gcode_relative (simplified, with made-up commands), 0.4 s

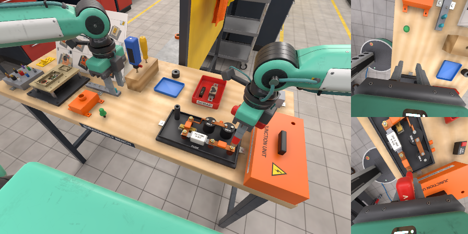R 452 -62 147, 0 0 -100, 94 -34 0, 21. L 482 355 170, 0 0 -100, 100 -7 0, 34. Base. Camera 128 26 543, 60 21 -77, 32 -95 0

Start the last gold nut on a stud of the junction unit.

T1 G91 G1 X-0.2 Y0.3 Z-20.7 A0.0 B0.0 C0.0 S0.0
